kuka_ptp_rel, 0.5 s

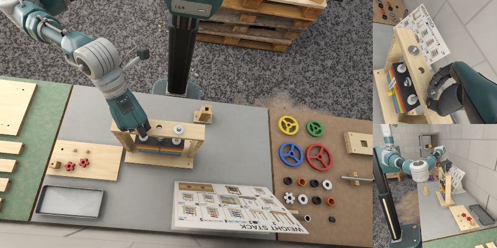R joints 77 55 -69 116 75 -67 20, 518 -101 353, 0 0 -100, 77 64 0, 26, tips 15 26 124, 23 68 125, 6 67 125, -10 43 56, -22 41 51. Torso joints 760. Base. Camera 719 0 933, -35 7 -93, -8 99 10

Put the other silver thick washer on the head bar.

PTP_REL {A1 -0.01, A2 -0.06, A3 -0.01, A4 -0.15, A5 0.02, A6 0.02, A7 -0.10}
GRIP(41.3)
SET_thumb({thumb_x 0.0, thumb_y -8.0, thumb_z -0.1})
SET_index({index_x 0.1, index_y 6.3, index_z -0.1})
SET_middle({middle_x 0.5, middle_y 7.0, middle_z -0.9})
SET_ring({ring_x 0.1, ring_y -2.5, ring_z 6.3})
SET_little({little_x -0.2, little_y -0.6, little_z 3.9})
